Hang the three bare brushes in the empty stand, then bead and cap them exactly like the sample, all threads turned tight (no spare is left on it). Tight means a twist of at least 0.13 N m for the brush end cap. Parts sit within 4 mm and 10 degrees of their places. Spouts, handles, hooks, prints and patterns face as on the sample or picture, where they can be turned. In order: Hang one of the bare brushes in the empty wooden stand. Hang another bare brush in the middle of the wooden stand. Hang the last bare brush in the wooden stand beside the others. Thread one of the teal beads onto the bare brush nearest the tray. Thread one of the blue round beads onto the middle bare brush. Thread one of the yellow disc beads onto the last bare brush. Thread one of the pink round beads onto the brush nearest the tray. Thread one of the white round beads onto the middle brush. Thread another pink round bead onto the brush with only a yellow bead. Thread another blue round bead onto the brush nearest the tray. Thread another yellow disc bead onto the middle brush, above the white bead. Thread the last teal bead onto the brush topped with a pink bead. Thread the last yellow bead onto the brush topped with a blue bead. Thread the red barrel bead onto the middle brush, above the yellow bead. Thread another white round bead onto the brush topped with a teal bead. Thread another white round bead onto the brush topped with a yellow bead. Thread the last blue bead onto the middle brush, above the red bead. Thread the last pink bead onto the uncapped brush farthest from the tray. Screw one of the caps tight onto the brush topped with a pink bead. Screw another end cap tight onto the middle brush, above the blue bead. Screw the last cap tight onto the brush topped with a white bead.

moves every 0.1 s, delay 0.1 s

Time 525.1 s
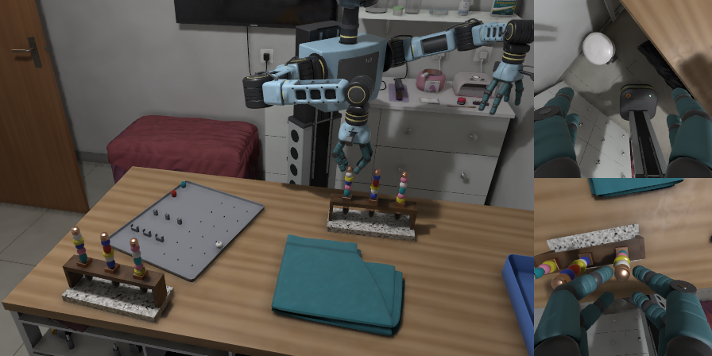C531 R558654519500600500403500524022t518481631i519519631m481519631r481481631e493613557 L682630572500600500416500445112t519566631i519434631m481434631r481566631e678595646

R488499498500423500500
R489499496500422500500
R490499494500422500500
R492499492500422500500
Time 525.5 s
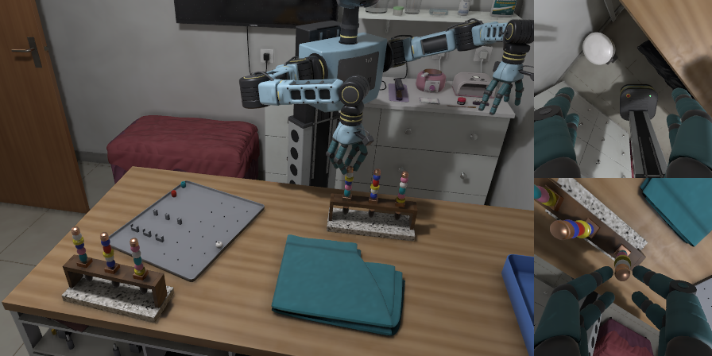C531 R554654518500600500423500436022t518481631i519519631m481519631r481481631e491614559 L682630572500600500416500445112t519566631i519434631m481434631r481566631e678595646

R495500490500423500500e502498499
R498499489500423500500
R500499489500424500500
R501499491500433500500
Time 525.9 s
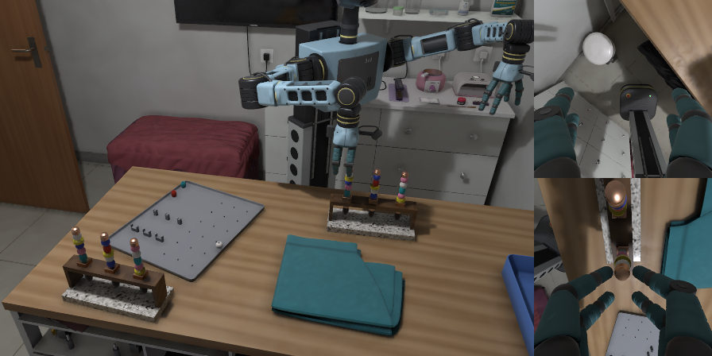C531 R553654515500600500495500400022t518481631i519519631m481519631r481481631e491613558 L682630572500600500416500445112t519566631i519434631m481434631r481566631e678595646

R502500494500445500500
R501499496500464500500
R501499499500480500500
hold
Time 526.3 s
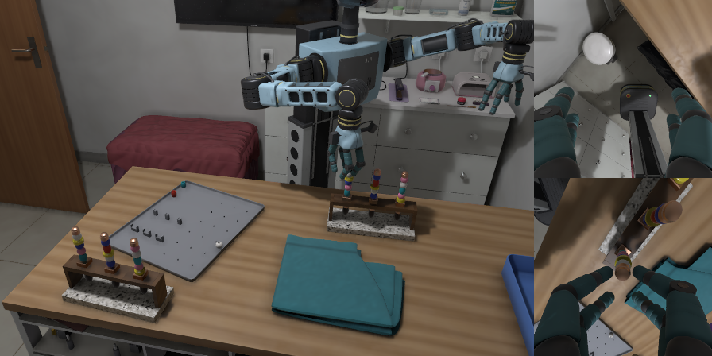C531 R553654512500600500547500412022t518481631i519519631m481519631r481481631e493614558 L682630572500600500416500445112t519566631i519434631m481434631r481566631e678595646

hold
hold
hold
Rt500504500i500496500m500495500r500505500
hold
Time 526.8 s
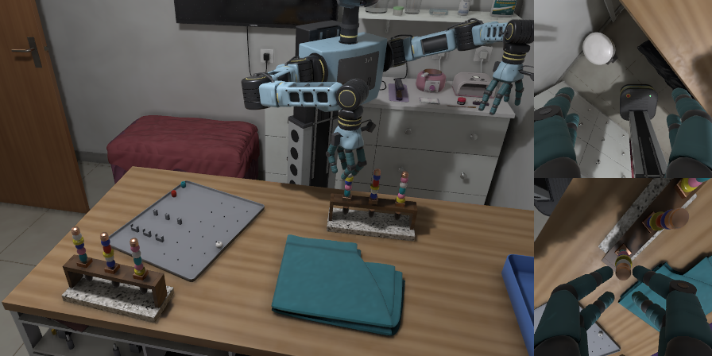C531 R553654512500600500553500415022t518481631i519519631m481519631r481481631e493614557 L682630572500600500416500445112t519566631i519434631m481434631r481566631e678595646

R500499502500501500500t500504500i500496500
Rt500504500i500496500m500495500r500505500
R500499502500502500500t500504500i500501500
R500499502500505500500t500508497i500487495m500488495r500512495
